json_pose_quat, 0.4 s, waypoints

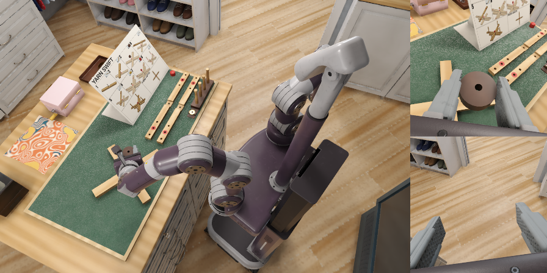R 150 -509 154, 63 -60 -49, -66 -75 7, 94. L 436 309 268, 74 -43 -53, -51 -86 -1, 44. Base. Camera -137 478 1214, 36 -37 -86, -76 -65 -3
{"right": {"position": [0.150, -0.509, 0.154], "rotation": [0.205, 0.814, -0.291, 0.459], "gripper": 0.094}, "left": {"position": [0.436, 0.309, 0.268], "rotation": [0.123, 0.842, -0.232, 0.471], "gripper": 0.044}, "base": [0.000, 0.000, 0.000]}

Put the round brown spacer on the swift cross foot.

{"right": {"position": [0.154, -0.511, 0.153], "rotation": [0.204, 0.815, -0.291, 0.458]}, "left": {"position": [0.440, 0.307, 0.267], "rotation": [0.127, 0.845, -0.229, 0.467], "gripper": 0.034}, "base": [0.037, -0.010, 0.196]}
